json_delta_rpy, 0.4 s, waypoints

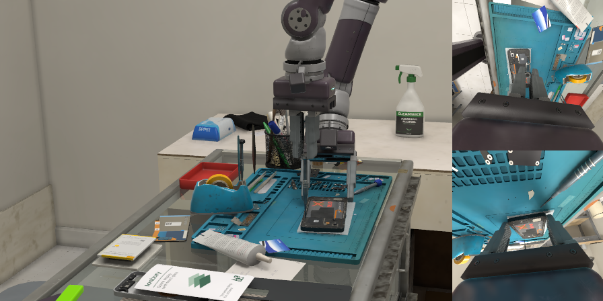R 402 74 25, -8 60 -80, -99 -14 0, 74. L 413 206 146, 0 0 -100, 100 -7 0, 14. Base. Camera 121 1414 486, 33 -91 -26, -94 -33 -3

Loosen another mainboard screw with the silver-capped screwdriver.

{"right": {"position": {"x": -0.2, "y": -0.5, "z": 1.0}, "rotation": {"roll": -0.1, "pitch": 0.0, "yaw": -0.7}, "grip": 0.73}, "left": {"position": {"x": 1.1, "y": -0.4, "z": 0.1}, "rotation": {"roll": 0.2, "pitch": -0.3, "yaw": -55.1}, "grip": 0.01}, "base": {"forward": 0.3, "left": -0.4, "turn_left": 0.0}}
